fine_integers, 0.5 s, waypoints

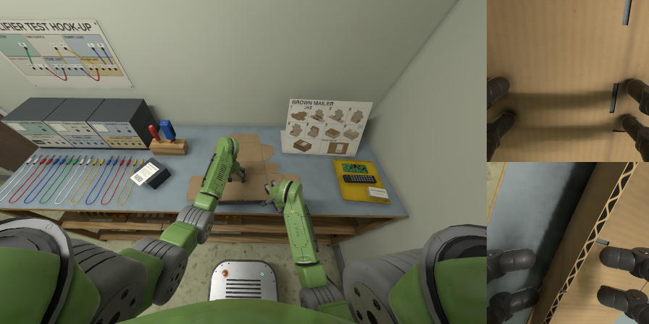R 433 -144 25, 34 4 -94, 82 47 32, 48, tips 18 -32 130, 18 32 130, -18 32 130, -18 -32 131. L 539 69 17, 1 0 -100, -3 100 0, 100, tips 19 58 146, 18 -58 146, -18 -58 147, -18 60 146. Base. Camera 99 0 777, 58 1 -81, 2 -100 0
43261,-14380,2450,14577,24419,3051,4777,1840,-3178,13019,1842,3199,13038,-1842,3199,13038,-1842,-3219,13071,53938,6940,1671,-420,31303,-66,10010,1872,5803,14619,1842,-5807,14645,-1842,-5755,14679,-1842,5986,14647,0,0,0

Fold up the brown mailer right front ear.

46411,-13306,2229,10182,26223,1991,4781,1842,-3168,13045,1842,3168,13021,-1842,3168,13021,-1842,-3152,13048,53689,7085,308,-558,31425,46,9643,1842,5783,14639,1842,-5517,14816,-1842,-5770,14602,-1842,4876,14843,11,-6,-1
